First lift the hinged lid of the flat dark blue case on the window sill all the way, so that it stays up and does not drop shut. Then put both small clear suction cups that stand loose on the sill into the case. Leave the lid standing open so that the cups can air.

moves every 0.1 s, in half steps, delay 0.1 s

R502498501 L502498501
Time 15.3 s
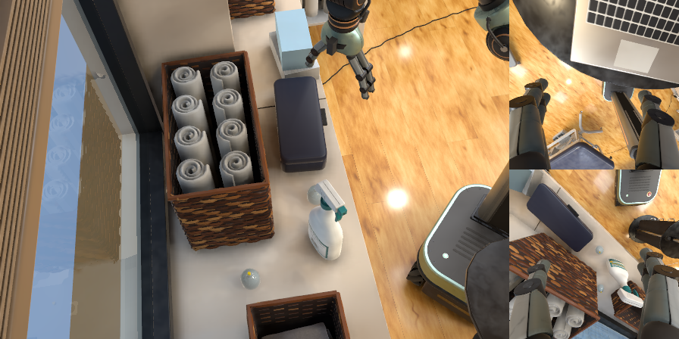C557 R529710441500600500579500439126t500425646i512574647m488574647e581659501 L697728311500600500421500561126t500575645i512426647m488426647e754647362

R504492502 L502492501
R504480502e501480498 L502480501e498482499
R504462502e501464498 L504462502e500464500
R501448503e502450496 L504448502e499452502
R501444503e503450495 L503444504e496452503
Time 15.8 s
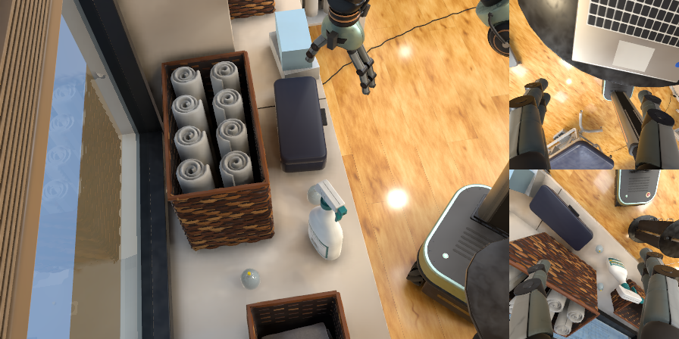C557 R529704441500600500579500439126t500425646i512574647m488574647e582653501 L698722311500600500421500561126t500575645i512426647m488426647e754641363

R502448501e502452496 L502448501e496452503
R502458501e498456499 L502460501e497456496
R502476501e494468504 L502478501e500466491
hold
R504498502
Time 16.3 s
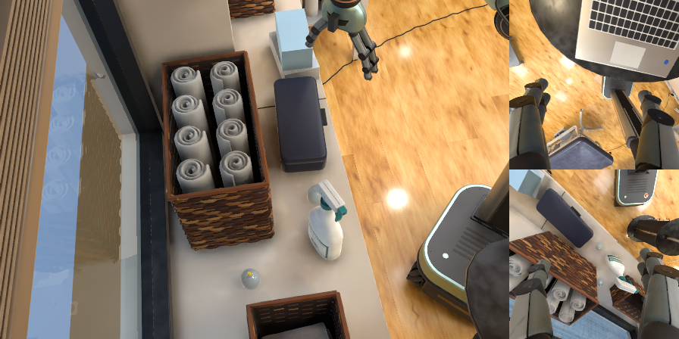C557 R529695441500600500579500439126t500425646i512574647m488574647e581644501 L697714311500600500421500561126t500575645i512426647m488426647e754632362

hold
hold
hold
R503506495498500499500t500508500i500492500m500492500
R504518487495498497500t500512500i500488500m500488500
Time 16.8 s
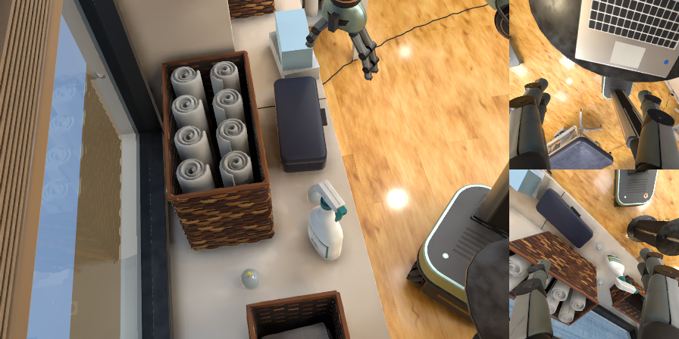C557 R529695441500600500579500439126t500427646i512572647m488572647e581644501 L698714311500600500421500561126t500575645i512426647m488426647e754632362

R505540471489498495500t500511500i500489500m500489500
R505558458485496495500t500509499i500490499m500490499
R507574448479496492500t500507500i500489500m500489500
R509586440475496492500t500506500i500489500m500489500
R512592437473496491500t500506500i500488500m500488500
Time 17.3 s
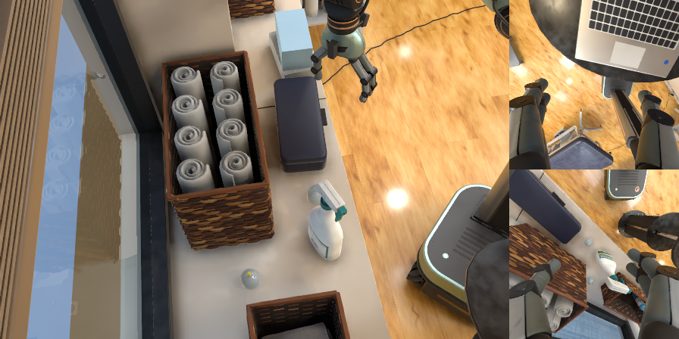C557 R530712429506599486581486442093t500442646i512553647m488553647e575650501 L697714311500600500421500561126t500575645i512426647m488426647e754632362

R513592440475498492500t500507500i500489500m500489500
R516596439472498493500t500507500i500491500m500491500
R517596442471500495500t500508500i500495500m500495500
R518598444469500494500t500509500i500497500m500497500
R518598449469502494500t500498500i500499500m500499500
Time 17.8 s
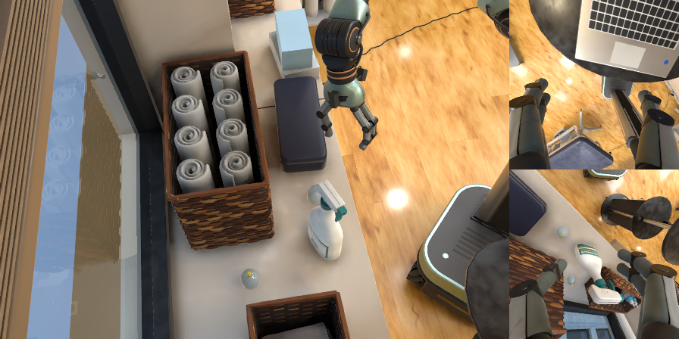C557 R534736413513592463580468449071t500453646i512541647m488541647e567662501 L697714311500600500421500561126t500575645i512426647m488426647e754632362

R521602452468504498500t500504499i500493499m500493499
R521602457467508500500t500501500i500499500m500499500
R524602463464510501500t500504500
R524602469462512504500t500504500i500499500m500499500
R521592479463516509500i500501500m500501500
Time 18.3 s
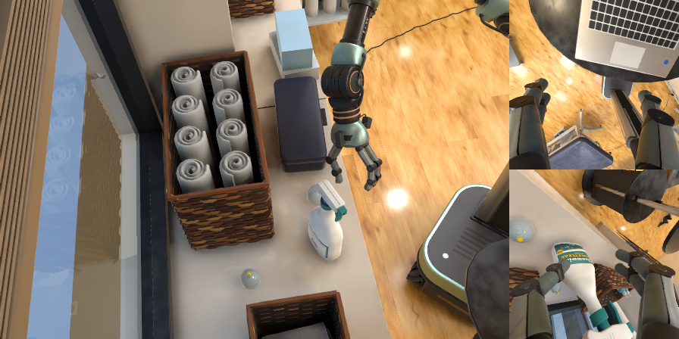C557 R539763402511577437576453455065t500457646i512539647m488539647e560680503 L697714311500600500421500561126t500575645i512426647m488426647e754632362

R519582489466520510500
R513564500469520514500
R513550506471520515500
R510538511472524517500i500501500m500501500
R508532520475526519500
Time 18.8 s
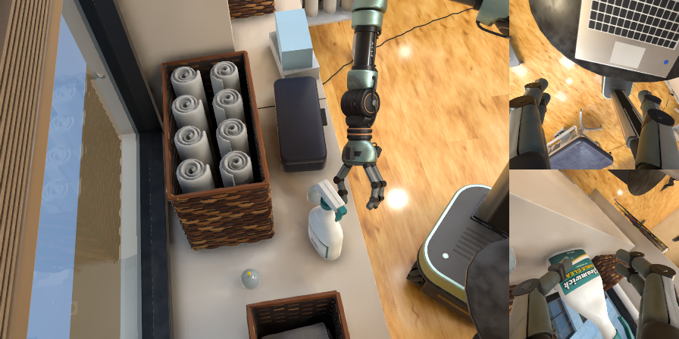C557 R542779400490557418574449455063t500459645i512539647m488539647e562698511 L697713311500600500421500561126t500575645i512426647m488426647e754632362

R506524529479528521500e521548530
R505516536480528519500e537564547
R505512545482530518500e533550538
R507508550484532519500e537546538
R506506556487534518500e543542540
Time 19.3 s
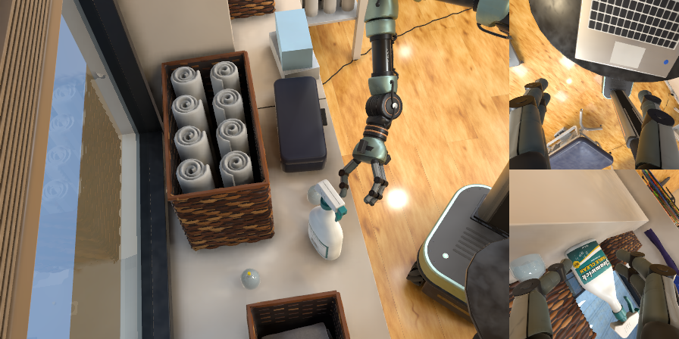C557 R542783410460538417569453445064t500459645i512540647m488540647e569710520 L697713311500600500421500561126t500575645i512426647m488426647e754632362

R505504564490534517500e552548545
R506502571492534516500e555538542
R505504578495536515500e563540544
R505504582496538513500e564538542
R504504588496540513500
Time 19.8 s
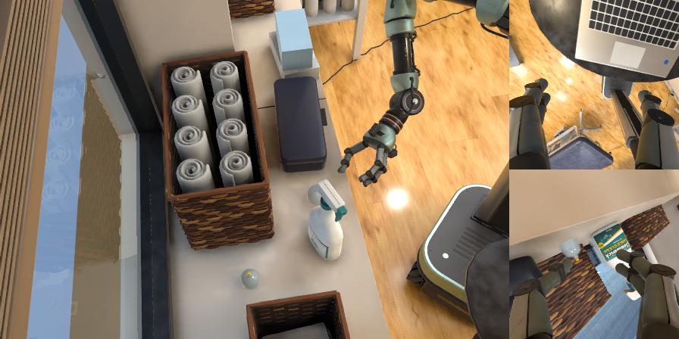C557 R542785429431526432555458428064t500459645i512540647m488540647e584720531 L697714311500600500421500561126t500575645i512426647m488426647e754632362

R503506590498538513500
R502506592501538512500
R501504589502538510500
R500506589502538510500 L502498501
R497504581500536509500
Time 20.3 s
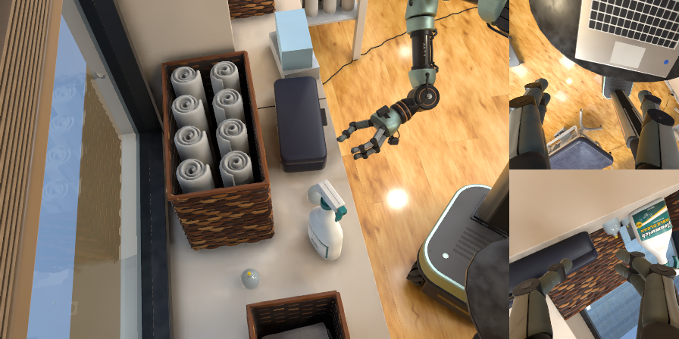C557 R542786452411518459532463413064t500459645i512540647m488540647e600727538 L698713311500600500421500561126t500575645i512426647m488426647e754632362

R496504569500530509500
R495502551501522507500
R496500531502514505500
R498500514501508503500
R499500506
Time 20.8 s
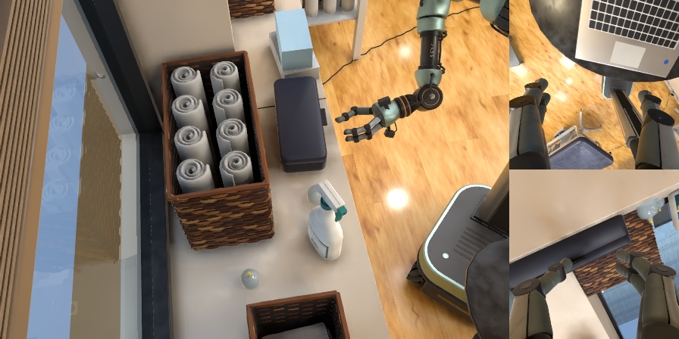C557 R540787464404513476518465408064t500459645i512540647m488540647e607730540 L698713311500600500421500561126t500575645i512426647m488426647e754632362

hold
R502498501
hold
hold
R502498501
R502496501
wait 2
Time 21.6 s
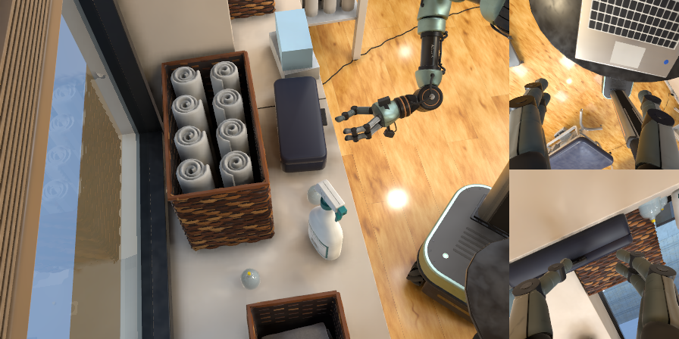C557 R540787464404513476518465408064t500459645i512540647m488540647e607730540 L698713311500600500421500561126t500575645i512426647m488426647e754632362

hold
R492500503499502502500
R479502501496506503500
R464504501496508505500
R455502501497508507500
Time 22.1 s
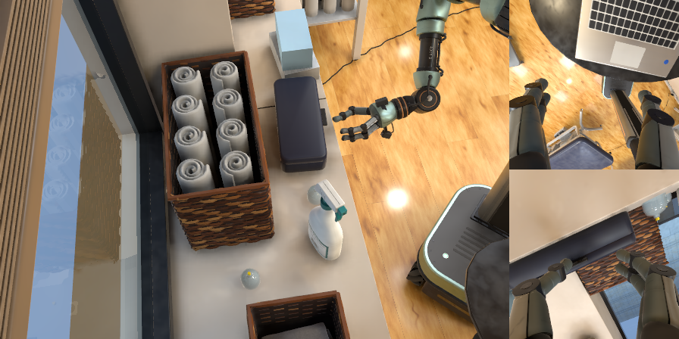C557 R536787464403511479516463408064t500459645i512540647m488540647e607733538 L698713311500600500421500561126t500575645i512426647m488426647e754632362

R462490500498508508500
R477476498499508511500
R488460497499508511500
R492450498500510513500
R488438497503510517500
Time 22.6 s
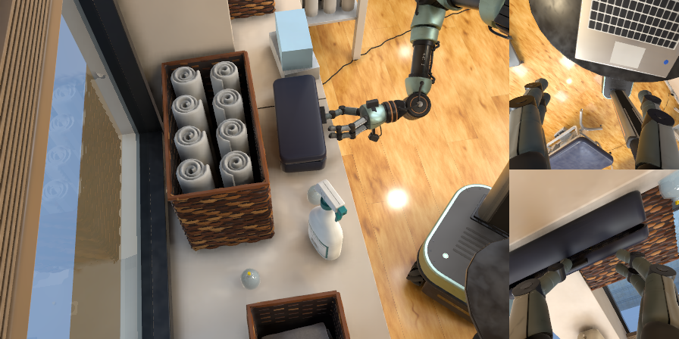C557 R530781464401502486512464408064t500458645i512540647m488540647e604735536 L698713311500600500421500561126t500575645i512426647m488426647e754632362

R481434498504512520500
R470430497503512521500
R460430496503514521500
R449436495503514521500
R442442496505512518500
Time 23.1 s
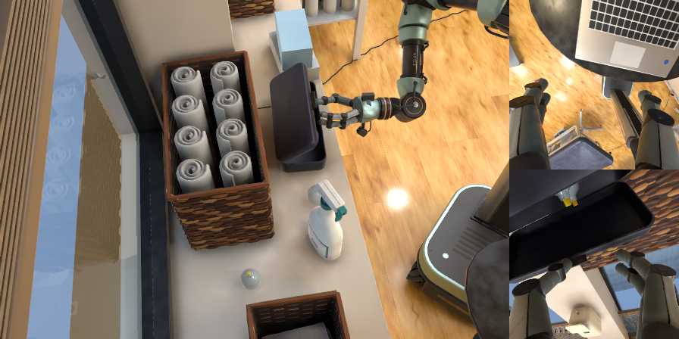C557 R521764463401485497508468405064t500459645i512540647m488540647e593732532 L697713311500600500421500561126t500575645i512426647m488426647e754632362

R435448497504510515500t500501500
R430458498504508511500
R428468498503508508500
R434476499
R445486500503502499500
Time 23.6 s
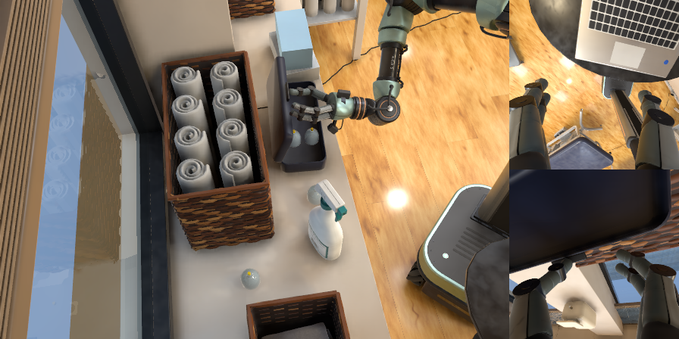C557 R503754462403476503504472404063t500459645i512540647m488540647e581728526 L697713311500600500421500561126t500575645i512426647m488426647e754632362

R455492501
R464496501502500496500
R470498499500500496500
R474498499
R479500501499500497500
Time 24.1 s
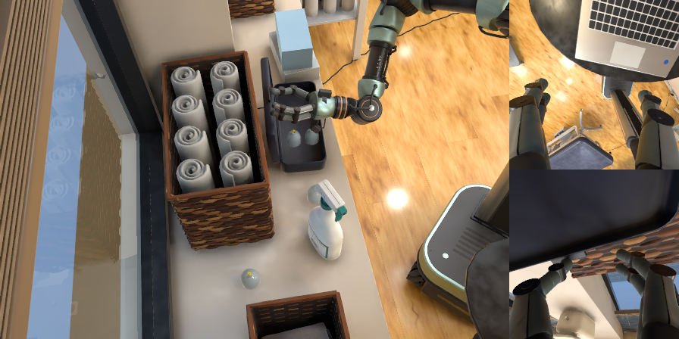C557 R493753462402479503503473404063t500459645i512540647m488540647e578727523 L697713311500600500421500561126t500575645i512426647m488426647e754632362

R488498501501498498500
R497498501
hold
hold
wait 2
R513496504
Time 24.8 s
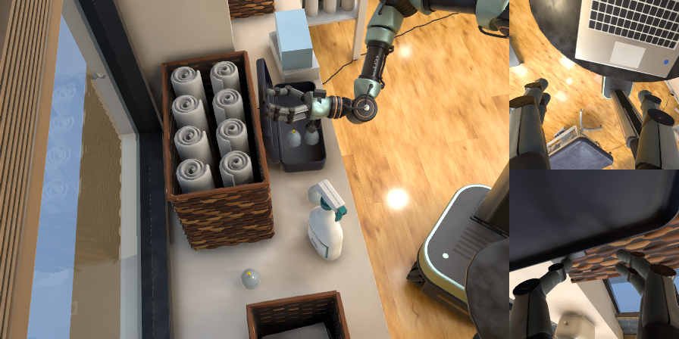C557 R491753462402480502503473404063t500459645i512540647m488540647e578726523 L697713311500600500421500561126t500575645i512426647m488426647e754632362

R524494505
R539490492503500495500
R548488474504502487500
R547498463509502476500
R538510458515502469500
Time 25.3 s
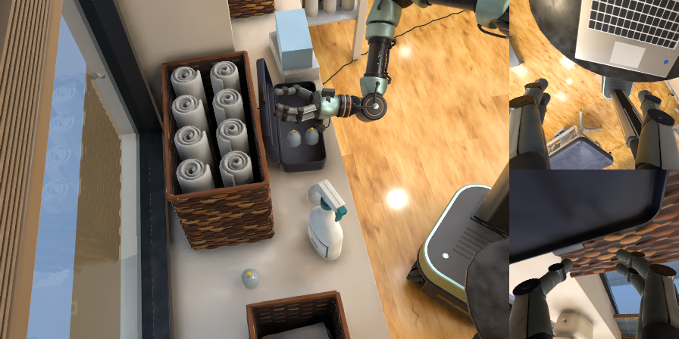C557 R499753459401486502501475403063t500459645i512540647m488540647e572716522 L697713311500600500421500561126t500575645i512426647m488426647e754632362

R530512452519500465500
R522506450517498464500
R520504450517496464500
R518506453516494466500
R517508455515492465500
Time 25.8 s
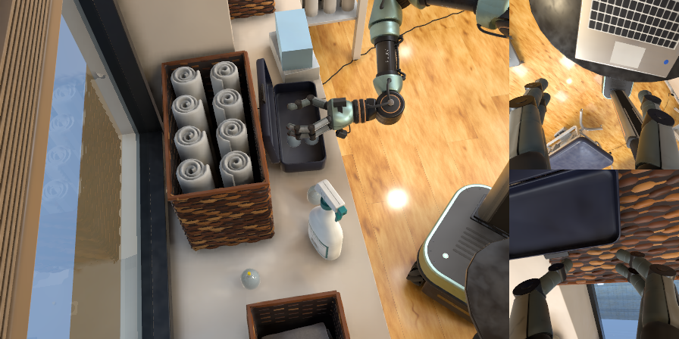C557 R505756446401516502497491400063t500459645i512540647m488540647e573721520 L697713311500600500421500561126t500575645i512426647m488426647e754632362

R516506457516490463500
R515508459516488463500
R513508460515488465500
R514508462513486464500
R514508462513484464500
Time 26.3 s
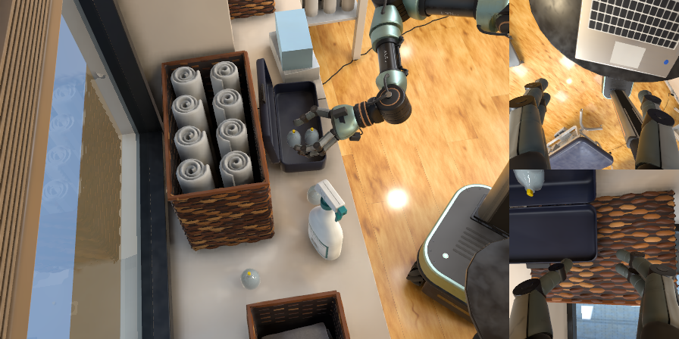C557 R509759435412547497505504400063t500459645i512540647m488540647e572729515 L698713311500600500421500561126t500575645i512426647m488426647e754632362

R512506466512482466500
R511510468512482466500
R512508470512482466500
R511508472509482467500
R510508474507480466500
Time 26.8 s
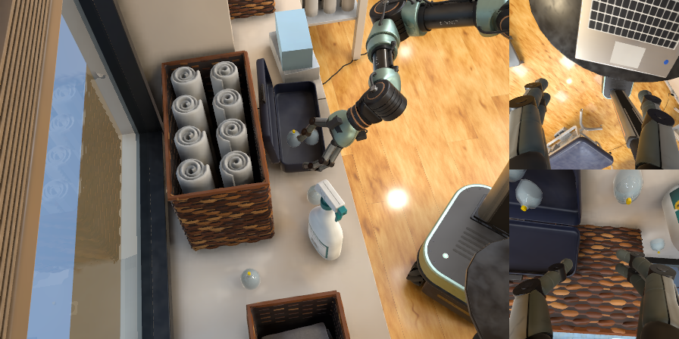C557 R512763426431572491523511403063t500459645i512540647m488540647e571737506 L697713311500600500421500561126t500575645i512426647m488426647e754632362

R509508476507480466500
R510508478507478466500
R510510480507478468500
R509510482507478468500
R510510483505478467500
